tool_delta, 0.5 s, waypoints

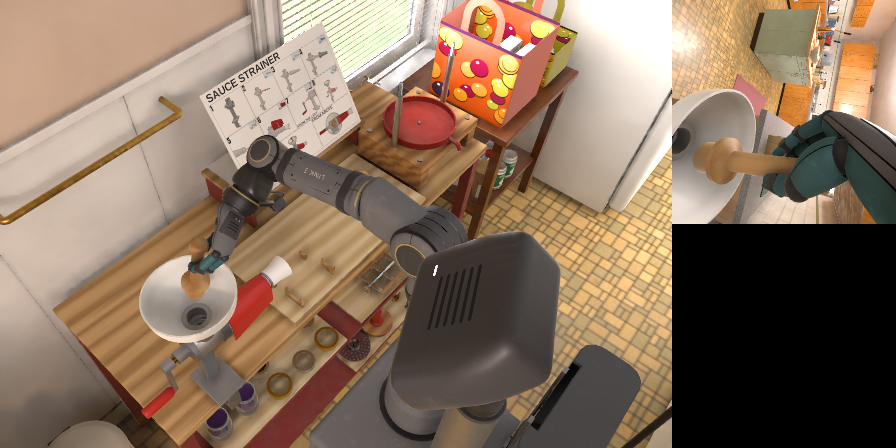R -232 813 573, -73 68 -4, 1 -4 -100, 16, tips 12 25 104, 18 54 105, 4 53 105. Base. Camera 1220, 0 78 63, 100 -1 0

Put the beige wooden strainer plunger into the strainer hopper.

R528514535496500496486t501514496i499491497m499496499 B500500500
